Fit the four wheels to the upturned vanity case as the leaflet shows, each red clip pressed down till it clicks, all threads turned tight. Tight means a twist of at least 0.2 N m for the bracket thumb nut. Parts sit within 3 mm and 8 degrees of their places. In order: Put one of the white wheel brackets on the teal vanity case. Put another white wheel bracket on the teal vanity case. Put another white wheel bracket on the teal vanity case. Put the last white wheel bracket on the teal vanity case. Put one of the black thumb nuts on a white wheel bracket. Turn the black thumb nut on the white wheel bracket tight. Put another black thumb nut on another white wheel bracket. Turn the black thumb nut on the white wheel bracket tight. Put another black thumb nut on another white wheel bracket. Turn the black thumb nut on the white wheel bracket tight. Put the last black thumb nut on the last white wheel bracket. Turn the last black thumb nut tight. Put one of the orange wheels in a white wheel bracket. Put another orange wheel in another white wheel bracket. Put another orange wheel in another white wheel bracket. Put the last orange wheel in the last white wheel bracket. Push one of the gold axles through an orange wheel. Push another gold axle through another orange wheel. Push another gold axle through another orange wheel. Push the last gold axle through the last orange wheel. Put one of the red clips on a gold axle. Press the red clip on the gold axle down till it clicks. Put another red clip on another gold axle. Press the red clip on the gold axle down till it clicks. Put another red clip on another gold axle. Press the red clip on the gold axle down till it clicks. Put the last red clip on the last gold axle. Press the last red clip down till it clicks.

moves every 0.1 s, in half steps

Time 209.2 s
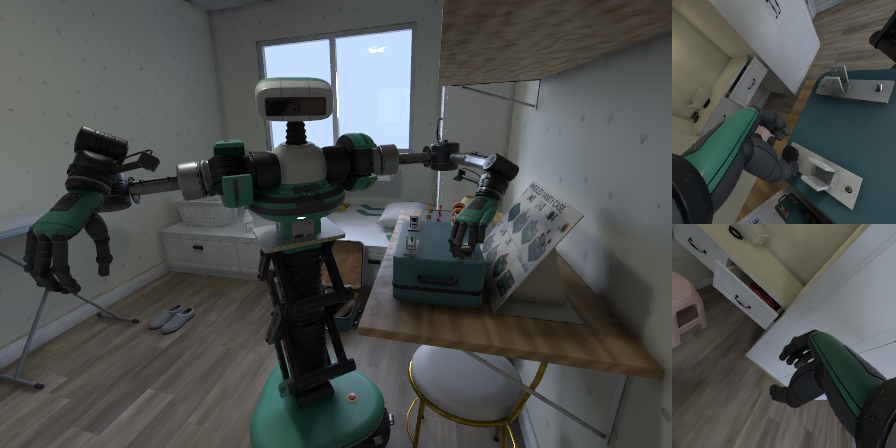C518 R402557361500600500482500402042t515518625i521575625m504576625r488576622l472578609e355538448 L581582431500600500580500560043t515483625i524425625m507425626r490460566l478460559e597533527

L497500476
L492500473499500502500
L485500474t500495499
L473498478t500493499
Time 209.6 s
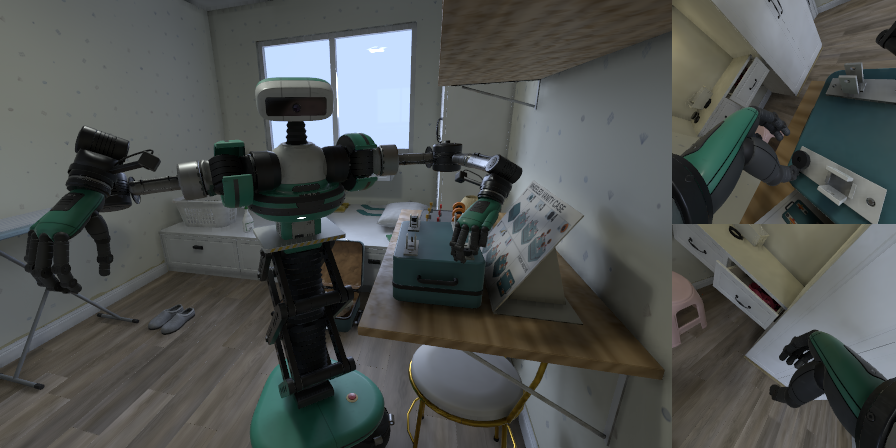C518 R402556361500600500482500402042t515518625i521575625m504576625r488576622l472578609e355538448 L580582425500600500580500560047t513487624i524425625m507425626r490460566l478460559e597533522

L465498490t502492499
L466498509t504492500
L472498526t505493500
L489500537t506497501
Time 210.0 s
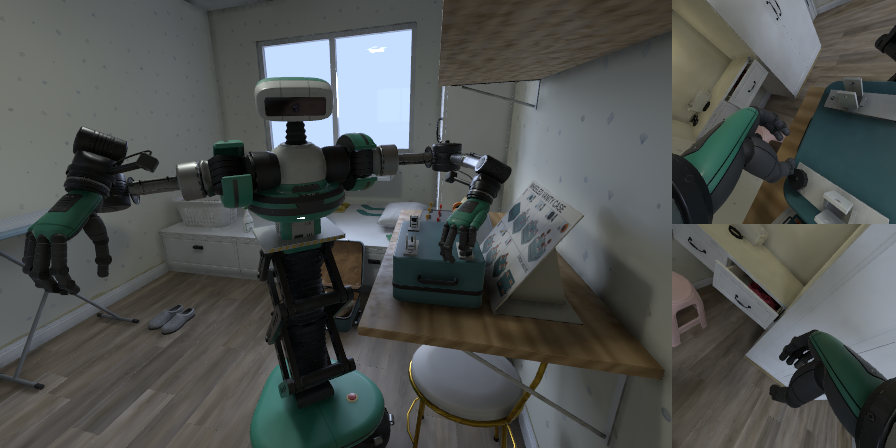C518 R401557361500600500482500402042t515518625i521575625m504576625r488576622l472578609e355538448 L574582426500600500580500560037t512476623i524425625m507425626r490460566l478460559e597534522

L509500537t506502501
L523500524t503504501
L529502514t500502501i500503500m500504500
L528502506t496503501i500505500m500505500
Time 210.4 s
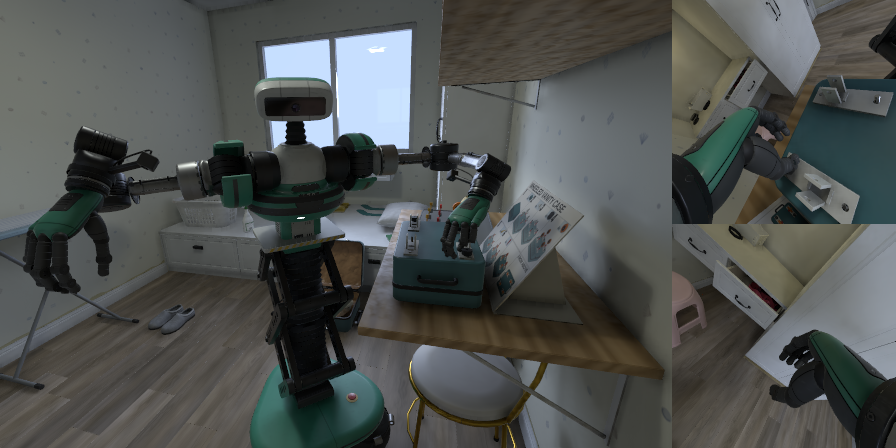C518 R401557361500600500482500402042t515518625i521575625m504576625r488576622l472578609e355538448 L577582432500600500580500560031t521473624i524426625m507427626r490460566l478460559e597534528

L524502502i500502500m500501499
L524500502t495495499i500504500m500504499r500500499
L525500500t493499500m500504500r500500501
L521500500t494501500i500505500m500505500r500500501
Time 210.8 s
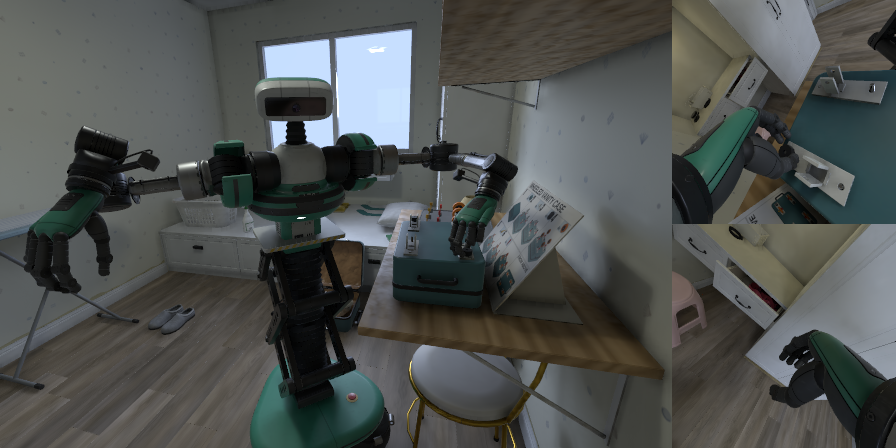C518 R401556362500600500482500402042t515518625i521575625m504576625r488576622l472578609e355538448 L581582433499600500579501561027t520472624i524430625m507431625r490460566l478460559e597534529

L514500499t495503500i500505500m500505500e500494500
Li500505500m500505500e500492500
Li500505500m500505500
Li500506500m500505500
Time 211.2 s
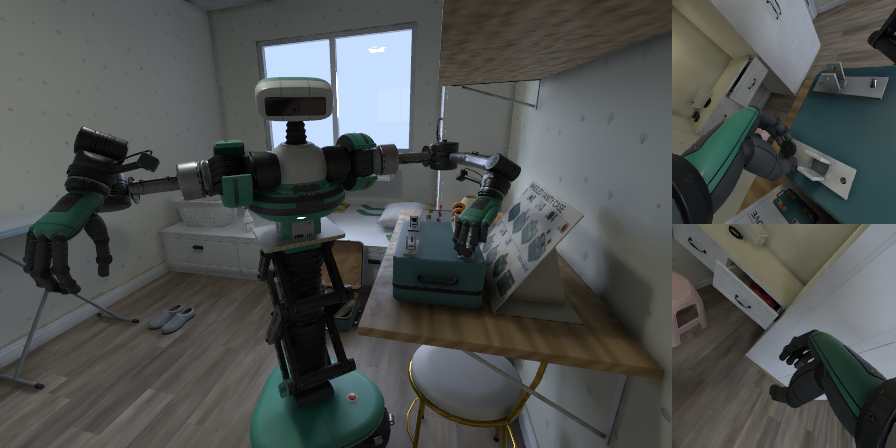C518 R401557361500600500482500402042t515518625i521575625m504576625r488576622l472578609e355538448 L583582432500600500580500561024t515475624i524436626m507437626r490460567l478460559e597533528

Lt500495499i499502499m500502499r500500499
Lt501485497i499506498m499506497r500500497l501500498
Lt502474492i498512495m499511494
Lt503470488i498516494m499514493r500500497l501500497
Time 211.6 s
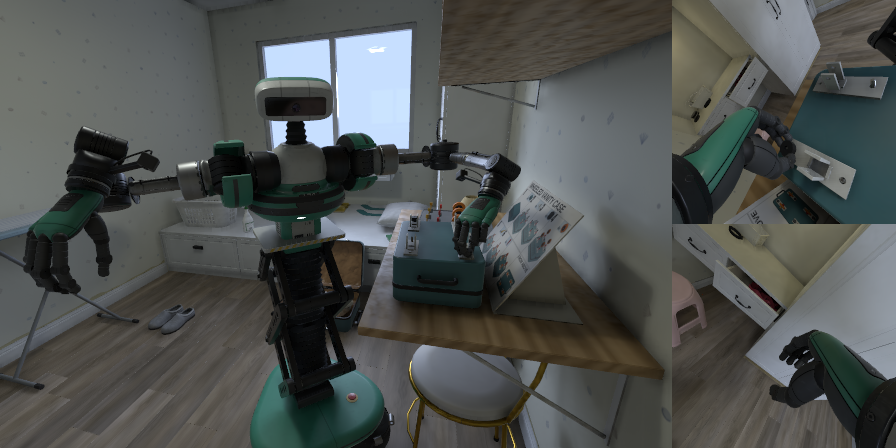C518 R402557361500600500482500402042t515518625i521575625m504576625r488576622l472578609e355538448 L583582433500600500580500560017t515470624i524437625m506439625r490460564l479460557e597533528

Lr500500497
L500498500500504500500t503471488i497518494m500516493r500500497l500500498
L500498500500528500500r500500497l500500498
L500498500500556500500r500500497l500500498
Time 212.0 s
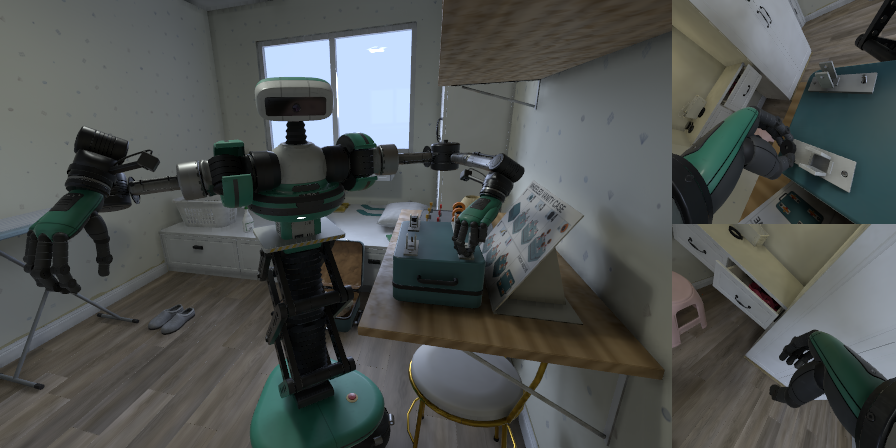C518 R402557361500600500482500402042t515518625i521575625m504576625r488576622l472578609e355538448 L583582433500600500585500553016t515469623i525439625m507438625r490460561l479460555e597533526

L500498500500568500500t504471488m498517492l500499498
L499498502500568500500r500499497l500499498
L501498503500568500500
L502498501500568500500e490494435
